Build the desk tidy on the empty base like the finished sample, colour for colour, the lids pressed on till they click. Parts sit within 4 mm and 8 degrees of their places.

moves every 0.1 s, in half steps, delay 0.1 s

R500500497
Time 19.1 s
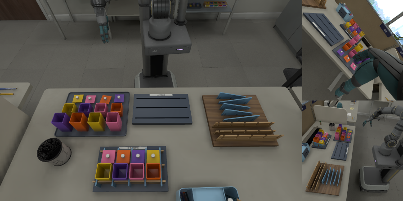C557 R445614422500600499509499400080t513490603i518589604m503590605e504547487

B503503499
B510512496
B520524491
B529534487
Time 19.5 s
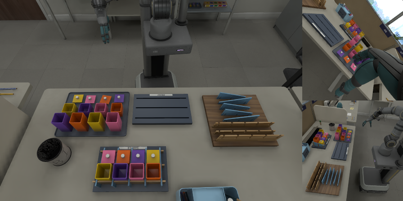C557 R448614420500600499507499400080t513490603i518589604m503590605e509547483

B535540484
B538544483
B538544483
B535541485
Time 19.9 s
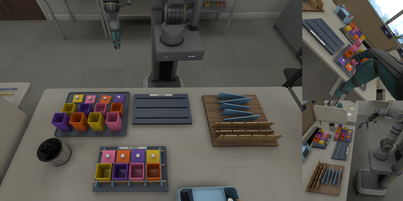C557 R465614408500600499503499400080t513490603i518589604m503590605e527547470

B529533488
B521523491
B510512495
hold
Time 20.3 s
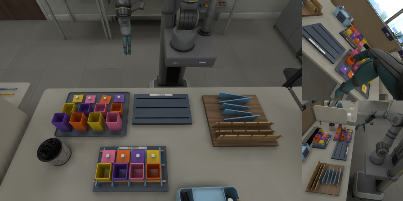C557 R474614401500600500500500400080t513490603i518589604m503590605e537547462

hold
hold
hold
hold
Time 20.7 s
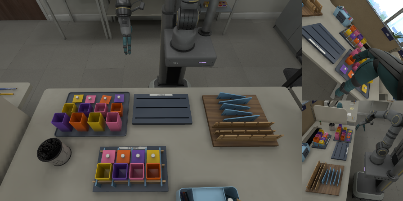C557 R473614401500600499500499400080t513490603i518589604m503590605e538547461

R500500500
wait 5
Ri501500500m501500500
Ri502500500
Rm502500500
hold
hold
hold
hold
R520500480t500503501i500494501m500496500
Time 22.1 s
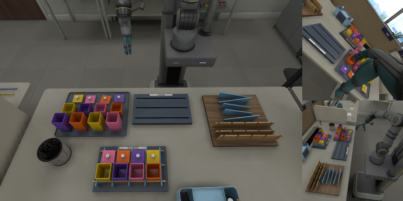C557 R473614402500600499500499400080t513490603i520589604m506590605e538547461

R544502459t500509501i500488501m500491500
R571504435t500511501i500486501m500488500
R587504421t500512500i500489500m500488500
R598504414t500511500i500489500m500488500
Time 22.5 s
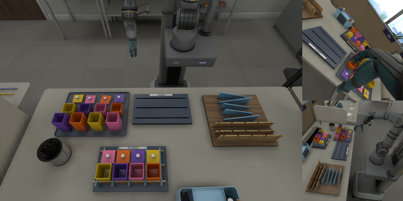C557 R481615394500600500500500400066t513499605i520576606m505579605e539547464

R602504410t500511500i500489500m500488500
R602506410t500513500i500489500m500488500
R604506409t500511500i500488500m500488500
R603506412t500510500i500494500m500488500
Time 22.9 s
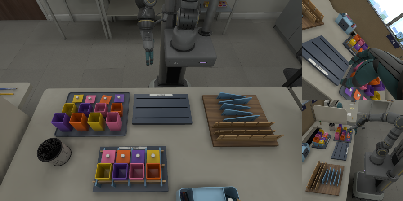C557 R501616377500600500500500400034t513515605i520560606m505563605e541547464

R603504412t500510500i500494500m500495500
R605504413t500504500i500496500m500495500
R605506413t500504500
R606506415t500504499i500496499m500496499
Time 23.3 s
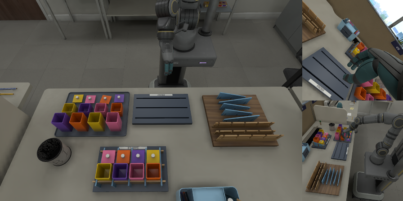C557 R519617361500600500500500400020t513522605i520554606m505555606e542546457

R607506416t501516495i499492497m500492497
R607506416t500503499i500499499m500498499
R609506418t500497501i501503501m500502501
R610506419
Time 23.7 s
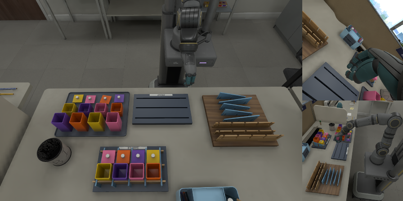C557 R538618347500600500500500400010t513529603i520552605m505551604e544546446

R611504421t500496501
R610506422
R610506422
R611506423
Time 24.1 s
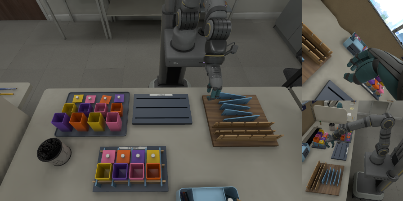C557 R558619333500600500500500400016t513525604i520554606m505554605e547548433

R612506425500500500500
R612506428
R615506431
R615506431
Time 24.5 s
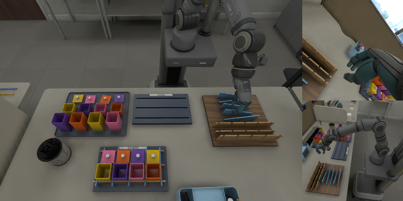C557 R575619321500600501500501400016t513525604i520554606m505554605e553553422

R609508433
R586512443
R561516457
R533518474
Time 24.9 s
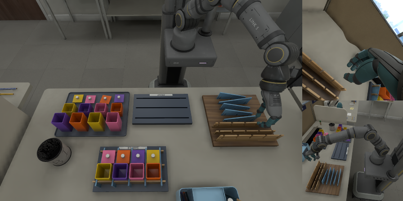C557 R593621310499600501500501400016t513525604i520554606m505554605e562563410

R517516485
R506510495
hold
hold
